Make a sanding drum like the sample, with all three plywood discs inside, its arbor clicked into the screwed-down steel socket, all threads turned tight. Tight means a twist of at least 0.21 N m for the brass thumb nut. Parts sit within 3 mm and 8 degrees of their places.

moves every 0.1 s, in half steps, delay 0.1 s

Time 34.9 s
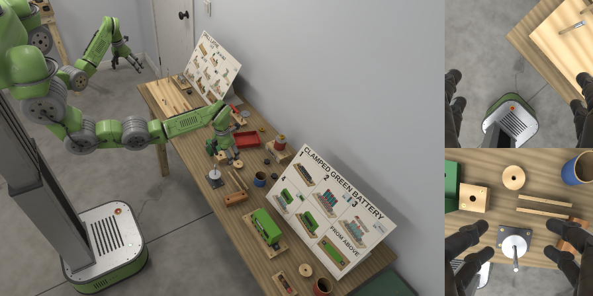C547 R512749463516599504564493423067t519456647i518539647m482538646r482461647e428695439 L380737606510598518596495473126t518574647i518426647m482426647r482574647e340707533

R535518529510522483500t500505500r500499500
R535520529510524483500t500502501
R535518531513522485500
R533520531515522485500t500501500
R533522529515520485500
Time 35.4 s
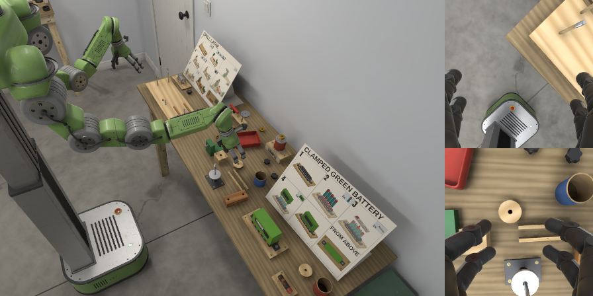C547 R522754471529595509546494412060t519462647i518538647m482537646r482462646e430697441 L380737606510598518596495473126t518574647i518426647m482426647r482574647e340707533

R531526527513520485500
R527528526513518487500
R522530522511514489500
R513534513507508493500
R505532506504504496500
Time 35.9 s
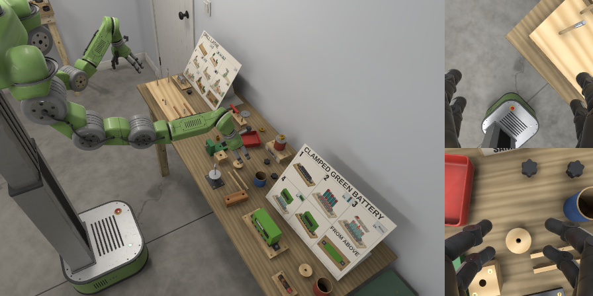C547 R530761478540591513532499405060t519462647i518538647m482537646r482462646e432698443 L380737606510598518596495473126t518574647i518426647m482426647r482574647e340707533

R500520502
R498506500502500498500
hold
hold
R500512496
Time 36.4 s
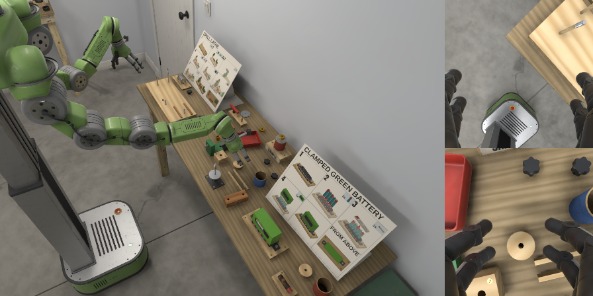C547 R531765479541590513531500405060t519462647i518538647m482537646r482462646e432699444 L380737606510598518596495473126t518574647i518426647m482426647r482574647e340707533

R500530496
R499546494
R500550496t500503500i500497500m500497500r500503500
R498542496t500505500i500495500m500495500r500505500
R498528498t500505500
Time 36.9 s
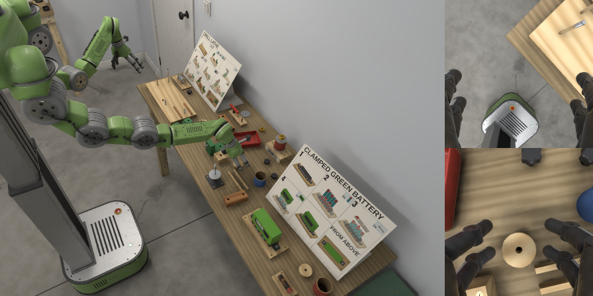C547 R531775478541590513531500405057t519464647i518537647m482536646r482463646e434699444 L380737606510598518596495473126t518574647i518426647m482426647r482574647e340707533

R496512498t500505500i500495500m500495500r500505500
Rt500504500i500495500m500496500r500505500
Rt500506499i500491499m500491499r500509499
Rt500502500i500498500m500498500r500502500
Rt500504499i500495499m500494499r500506499
